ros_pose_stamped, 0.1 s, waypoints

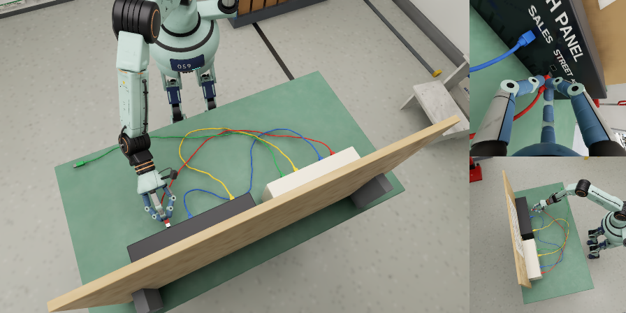R 719 -174 86, 88 18 -44, 37 -84 40, 5, tips 0 -14 146, 3 1 145, -11 8 146. Base. Camera 972 -43 1018, -40 13 -91, 22 97 4
pose: {position: {x: 0.7194, y: -0.1741, z: 0.0857}, orientation: {x: 0.803, y: 0.278, z: 0.523, w: 0.071}}
gripper: {position: 0.0047}
thumb: {thumb_x: 0.0000, thumb_y: -0.0144, thumb_z: 0.1459}
index: {index_x: 0.0030, index_y: 0.0014, index_z: 0.1448}
middle: {middle_x: -0.0107, middle_y: 0.0080, middle_z: 0.1464}
base: {forward: 0.0000, left: 0.0000, turn_left: 0.000}

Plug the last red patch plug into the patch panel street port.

pose: {position: {x: 0.7251, y: -0.1726, z: 0.0861}, orientation: {x: 0.803, y: 0.286, z: 0.517, w: 0.073}}
gripper: {position: 0.0000}
thumb: {thumb_x: 0.0000, thumb_y: -0.0020, thumb_z: 0.1396}
index: {index_x: -0.0024, index_y: -0.0017, index_z: 0.1416}
middle: {middle_x: 0.0016, middle_y: -0.0059, middle_z: 0.1372}
base: {forward: -0.0004, left: 0.0000, turn_left: 0.000}
